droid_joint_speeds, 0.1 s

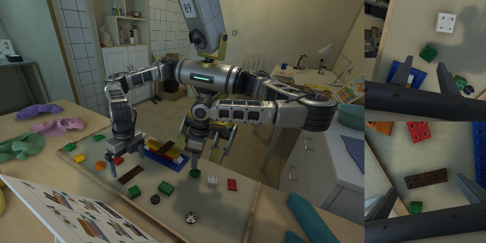R joints 81 19 -83 76 -99 92 -28, 510 -74 61, 0 0 -100, -99 10 0, 109. L joints 94 41 -99 118 -90 83 0, 370 127 75, 0 0 -100, 98 22 0, 46. Torso joints 311. Base. Camera 802 303 493, -76 -43 -49, -51 86 5

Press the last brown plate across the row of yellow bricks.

[-0.01, -0.01, -0.01, -0.03, -0.01, -0.02, -0.01, 0.01, -0.03, 0.48, -0.07, 0.03, -0.09, 0.05, -0.22, 0.58, 0.000, 0.000, 0.000, 0.00]
